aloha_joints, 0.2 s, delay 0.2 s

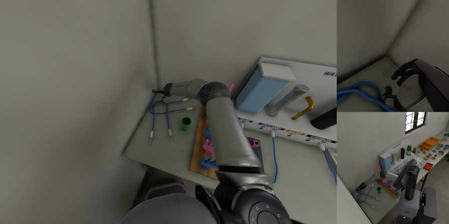R joints 103 13 32 61 92 21 -93, 688 -85 47, 9 28 -96, 95 -31 0, 9, tips 15 24 91, 15 55 91, 5 37 63, -9 34 56. Torso joints 808. Base. Head -11 53. Camera 124 -16 623, 59 -11 -80, -19 -98 0
[1.797, 0.221, 0.566, 1.070, 1.599, 0.372, -1.631, 0.11, 0.015, 0.024, 0.091, 0.015, 0.055, 0.091, 0.005, 0.037, 0.063, -0.009, 0.034, 0.056, 0.808, 0.000, 0.000, 0.000, -0.193, 0.924]

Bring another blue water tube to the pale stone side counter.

[1.671, 0.156, 0.576, 0.920, 1.604, 0.367, -1.622, 0.11, 0.014, 0.024, 0.090, 0.015, 0.055, 0.091, 0.005, 0.037, 0.063, -0.009, 0.034, 0.056, 0.808, 0.000, 0.000, 0.000, -0.193, 0.924]
